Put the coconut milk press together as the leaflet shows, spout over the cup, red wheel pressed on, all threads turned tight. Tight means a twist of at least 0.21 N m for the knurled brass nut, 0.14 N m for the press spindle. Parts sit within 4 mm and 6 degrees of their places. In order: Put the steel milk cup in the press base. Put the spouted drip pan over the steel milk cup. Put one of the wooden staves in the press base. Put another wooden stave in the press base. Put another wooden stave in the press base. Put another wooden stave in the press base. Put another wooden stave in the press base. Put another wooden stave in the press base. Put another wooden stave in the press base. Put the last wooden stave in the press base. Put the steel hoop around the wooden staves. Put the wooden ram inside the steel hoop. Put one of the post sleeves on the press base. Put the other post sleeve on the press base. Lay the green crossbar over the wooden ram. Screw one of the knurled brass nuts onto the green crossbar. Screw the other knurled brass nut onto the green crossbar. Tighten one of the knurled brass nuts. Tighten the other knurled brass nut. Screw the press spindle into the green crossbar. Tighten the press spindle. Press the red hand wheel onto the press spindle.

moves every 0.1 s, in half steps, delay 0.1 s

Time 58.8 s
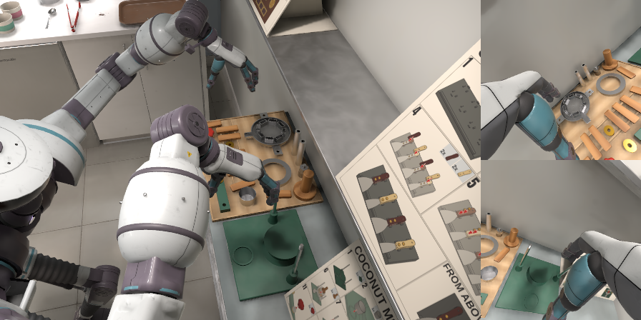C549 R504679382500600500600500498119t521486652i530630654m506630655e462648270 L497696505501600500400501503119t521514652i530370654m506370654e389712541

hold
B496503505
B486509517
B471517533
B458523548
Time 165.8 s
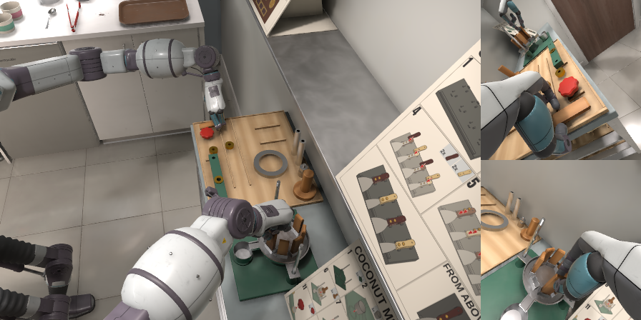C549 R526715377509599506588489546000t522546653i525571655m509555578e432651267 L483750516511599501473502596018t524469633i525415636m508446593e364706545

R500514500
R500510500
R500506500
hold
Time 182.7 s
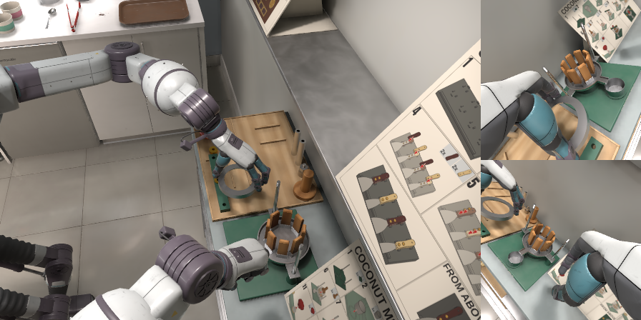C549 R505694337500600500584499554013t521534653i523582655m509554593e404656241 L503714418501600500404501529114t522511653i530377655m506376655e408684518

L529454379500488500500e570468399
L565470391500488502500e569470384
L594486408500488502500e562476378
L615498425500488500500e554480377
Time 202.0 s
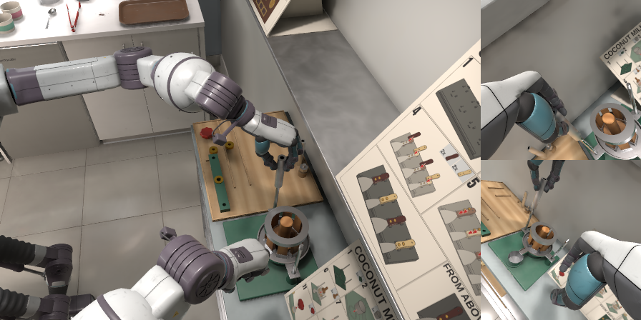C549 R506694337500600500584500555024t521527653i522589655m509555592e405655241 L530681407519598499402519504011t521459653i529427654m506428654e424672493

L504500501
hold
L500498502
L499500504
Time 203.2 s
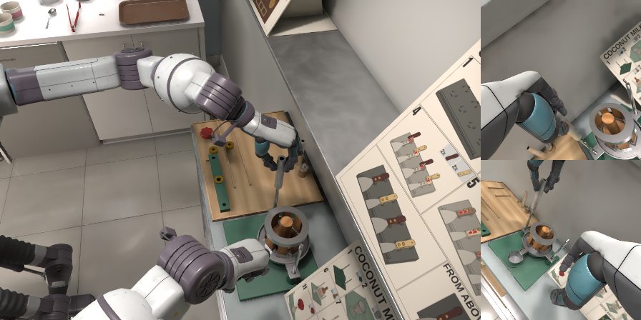C549 R506694337500600500584500555024t521527653i522589655m509555592e405655241 L530682406519598499402519504011t521459653i529427654m506428654e425672493

L499504504t501488496i500507498m500504499
L500504502
L498504500
hold
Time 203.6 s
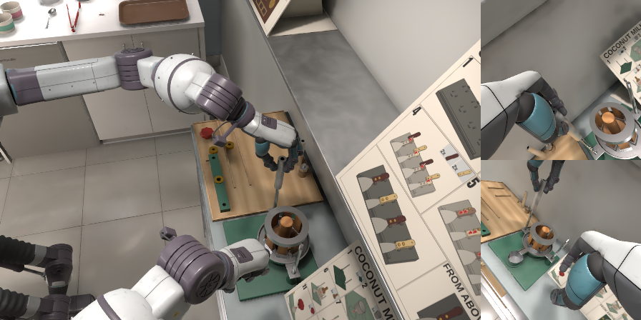C549 R506694337500600500584500555024t521527653i522589655m509555592e405655241 L530682407519598499402519504011t521458653i530427654m506428655e424673493

hold
L500500500
hold
L500510500
L500530500
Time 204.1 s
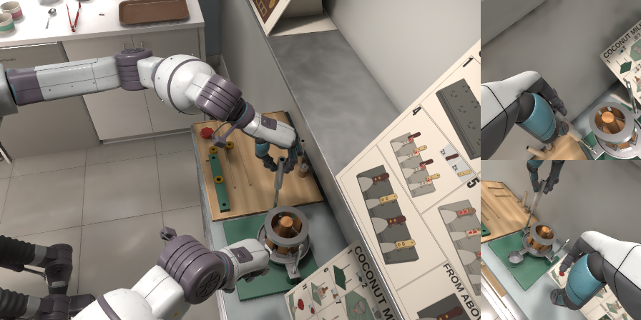C549 R506694337500600500584500555024t521527653i522589655m509555592e405655241 L530683407519598499402519504011t521458653i530427654m506428655e424673493

L500552502
L502568502e492536508
L502574502e490538510
L500578500498500500500e490540510
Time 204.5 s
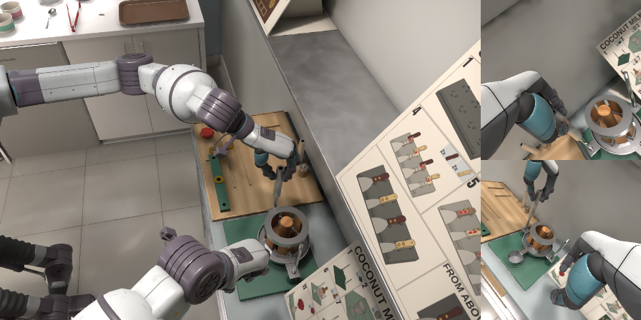C549 R506694337500600500584500555024t521527653i522589655m509555592e405655241 L530694407519598499402519504011t521458653i530427654m506428655e423678494

L500576500
L498578500
L500566500
L500550500
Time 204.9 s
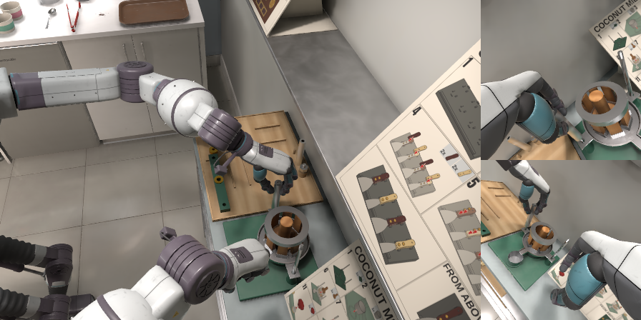C549 R506694337500600500584500555024t521527653i522589655m509555592e405655241 L530710407519598498402519504011t521458653i530427654m506428655e421687495

L500530500
hold
hold
hold
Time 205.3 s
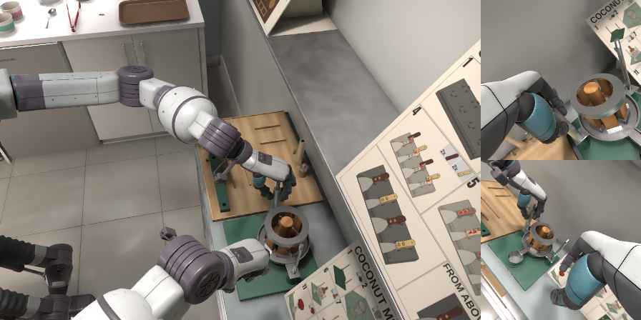C549 R506694337500600500584500555024t521527653i522589655m509555592e405655241 L530715407519598498402519504011t521458653i530427654m506428655e420691495

Rt500502500i500499500 L500500500t501491497i500505498
L500498500t500496499i500502499m500501499
Rt501505499i501495499m500500499 Lt500501500i500499500m500499500
Rt500501500i500499500m500500501
Rt500502500i500498500m500500501 Li500499500m500499500
Rt500506499i500494499m500500498 L500496500t500501500i500499500m500499500
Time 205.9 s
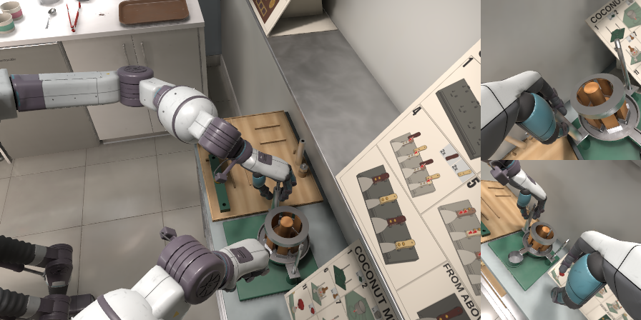C549 R506694337500600500584500555019t521530653i523586654m509555592e405655241 L530715407519598498402519504014t521460653i530426654m505427655e420691495

Rt500500501i500499500m499500500 L500476500t500502500i500497500m500497500e504480501
Rt500502500i500498500 L500452498t500507500i500493500m500491500e508466500
Rt500498501i500503501 L500428500t500509500i500491500m500490500
R501500504t500499500m500500501 L498424500t500506500
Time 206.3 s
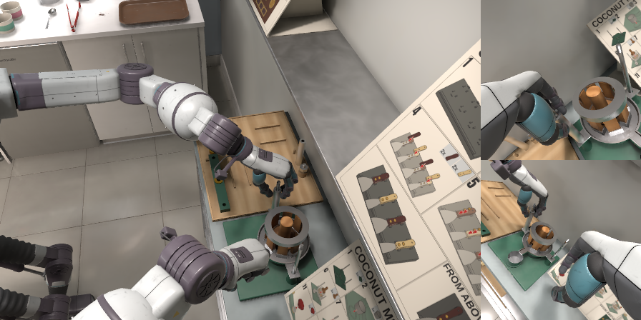C549 R506694337500600500584500555017t521532653i523584654m508554592e405655241 L531710407519598498402519504020t521463653i530422654m505422655e421688496

R509498525500504498500 L499430504
R517498553503508497500 L495446515
R526498588503514495500 L487460542502502502500
R533496612504518493500e571482557 L474468572501504504500e473482558
